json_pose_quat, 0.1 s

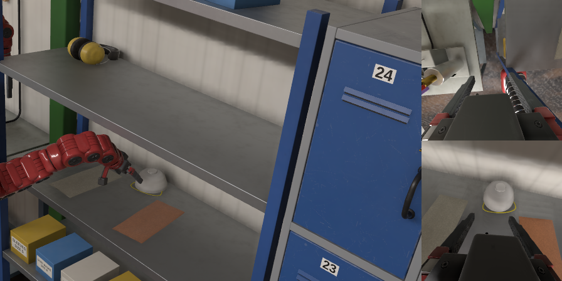R 757 -210 84, 68 16 -72, 19 -98 -3, 80. L 622 356 236, 0 0 -100, 0 -100 0, 80. Camera -446 -1409 1057, 73 53 -43, 63 -76 13
{"right": {"position": [0.757, -0.210, 0.084], "rotation": [0.051, -0.923, -0.084, -0.373], "gripper": 0.080}, "left": {"position": [0.622, 0.356, 0.236], "rotation": [0.001, 1.000, 0.000, -0.001], "gripper": 0.080}}

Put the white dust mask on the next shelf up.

{"right": {"position": [0.771, -0.227, 0.102], "rotation": [0.071, -0.875, -0.121, -0.463], "gripper": 0.044}, "left": {"rotation": [0.000, 1.000, 0.000, 0.000]}}
